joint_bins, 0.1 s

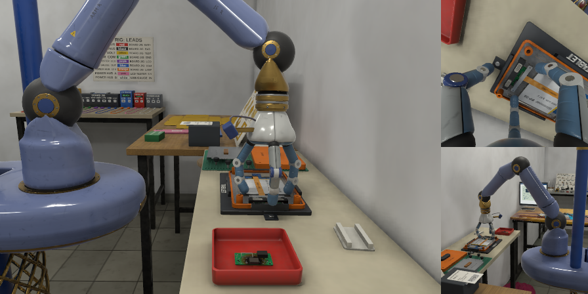R joints -12 28 -27 106 9 49 -108, 497 -100 837, -1 -10 -100, 0 100 -10, 80, tips 0 -48 147, 42 24 147, -42 24 147. Torso joints 425. Base. Camera 398 -673 1047, 1 98 -22, 100 -1 1

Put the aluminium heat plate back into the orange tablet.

132 126 130 125 131 134 124 142 128 128 128 128 128 128 128 128 128 128 128 128 128
